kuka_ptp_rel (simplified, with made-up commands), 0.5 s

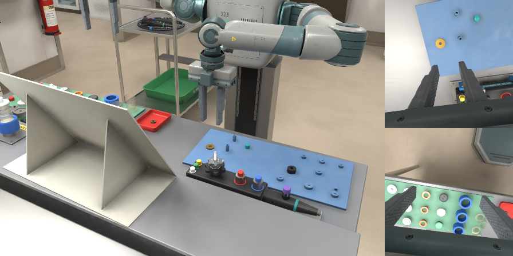R joints 22 114 -2 123 -60 95 -151, 344 -496 1131, 0 0 -100, 0 100 0, 128. L joints 97 27 -88 101 96 -94 73, 593 93 991, 1 1 -100, 2 100 1, 40. Torso joints 660. Base. Camera 1447 462 1520, -76 -39 -52, -45 89 -1

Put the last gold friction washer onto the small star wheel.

R: PTP_REL {A1 0.13, A2 -0.06, A3 -0.15, A4 0.10, A5 -0.07, A6 -0.03, A7 0.05}
L: PTP_REL {A1 -7.07, A2 -0.34, A3 -3.46, A4 4.32, A5 -7.79, A6 4.89, A7 4.46}
